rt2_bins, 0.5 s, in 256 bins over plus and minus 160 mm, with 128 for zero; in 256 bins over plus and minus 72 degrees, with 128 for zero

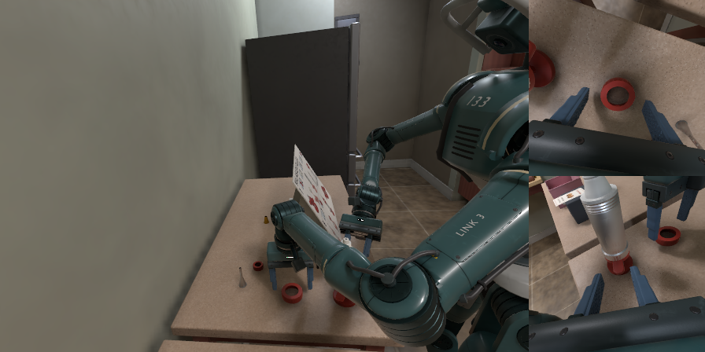R 337 109 70, 8 85 -52, 100 -10 0, 41. L 477 222 42, 0 0 -100, 93 36 0, 81. Base. Camera 276 705 555, 43 -83 -36, -90 -42 -10

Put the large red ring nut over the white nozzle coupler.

0 131 153 109 128 128 128 169 130 126 107 128 128 128 82 128 128 128
